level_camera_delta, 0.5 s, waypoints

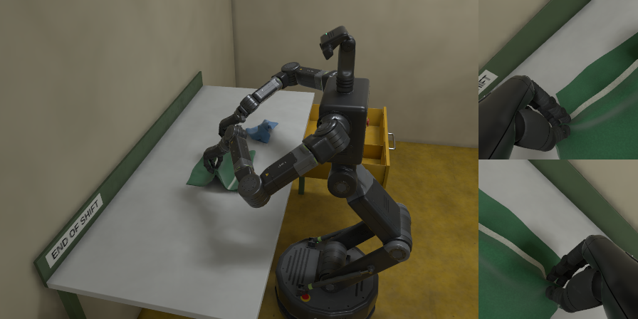R -106 1039 1719, -5 100 1, -99 -5 16, 4, tips 15 34 125, 23 52 126, 4 53 125, -13 48 122, -28 49 110. L -159 1038 1487, -5 100 2, 96 6 -29, 0, tips 16 -37 125, 24 -50 126, 5 -51 126, -12 -47 122, -27 -49 109. Base. Camera 1932, -3 56 83, 100 5 0

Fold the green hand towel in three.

R489550504500500500496t502525490i497488494m500493497r500500500l500500500 L488551503500500500501t502476490i496513495m500507497r500500500l500500500 B500500500
